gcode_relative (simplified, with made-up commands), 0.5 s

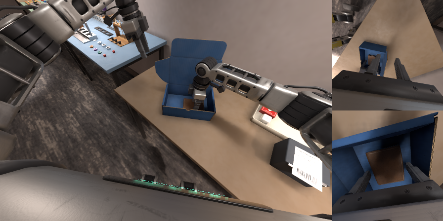R 492 -77 837, 0 0 -100, -100 -1 0, 98. L 571 174 1041, 0 -24 -97, 100 0 0, 40. Base. Head 9 55. Camera 112 11 1286, 57 9 -82, 16 -99 0

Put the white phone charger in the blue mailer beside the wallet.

T1 G91 G1 X-3.6 Y-42.8 Z68.7 A0.0 B-0.1 C6.3 S98.1
